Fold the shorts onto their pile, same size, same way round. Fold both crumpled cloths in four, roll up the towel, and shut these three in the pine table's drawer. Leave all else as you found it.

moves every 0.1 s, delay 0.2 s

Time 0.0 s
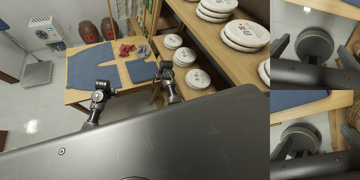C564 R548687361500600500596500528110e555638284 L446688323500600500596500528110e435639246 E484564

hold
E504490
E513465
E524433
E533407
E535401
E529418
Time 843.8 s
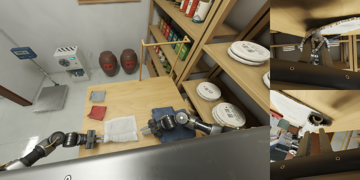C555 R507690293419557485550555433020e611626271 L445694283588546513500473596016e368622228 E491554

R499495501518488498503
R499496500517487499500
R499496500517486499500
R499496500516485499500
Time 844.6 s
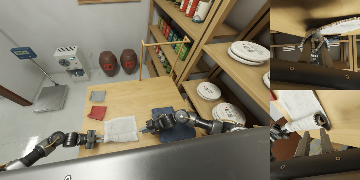C555 R506686293426566487568572484023e611624275 L445694283588546513500473596016e368622228 E491554

R499496500516485500500
R500496501516485500500
R500497500516485500500
R499498500515485500500
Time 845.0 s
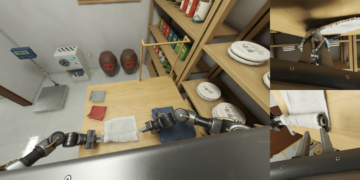C555 R506685293429569487568572512026e611623278 L445694283588546513500473596016e368622228 E491554

R499498500515485500500
R499498500516485500500
R500498500516485500503
R500498501516485500500
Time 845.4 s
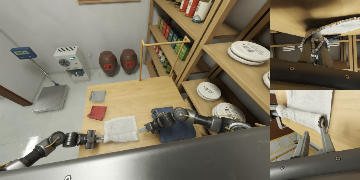C555 R506684293431571488563567540026e611622281 L445694283588546513500473596016e368622228 E491554

R500499501515485500500
R500499500515484501500
R499499500515484502500
R499499501515484502500
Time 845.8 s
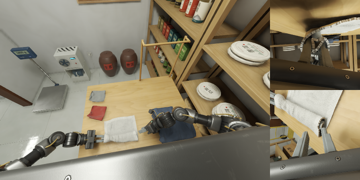C555 R506683293433574490552556564029e611621282 L445694283588546513500473596016e368622228 E491554

R500499501515484502500
R500499500514484502500
R500500500514484502500
R499500500514484502503
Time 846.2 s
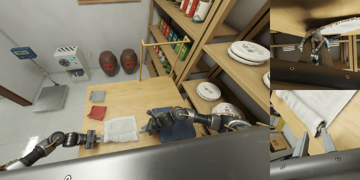C555 R505683294434574490532541585029e611620284 L445694283588546513500473596016e368622228 E491554

R499499500515484502500
R500499500515484502500e501496506
R500499500514484502500
R500499501514484503500
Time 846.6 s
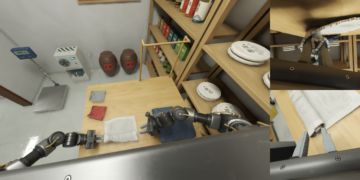C555 R505683293434574490515526595030e611620285 L445694283588546513500473596016e368622228 E491554

R499500500514484503500
R500500500514484502500
R500500500514484502500
R500499500515484502503
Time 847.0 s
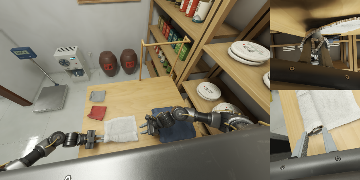C555 R505683294433574490491505599032e611619287 L445694283588546513500473596016e368622228 E491554

R500500500515484503500
R499500500515484503500
R500500501514485503500
R500500500515485503500
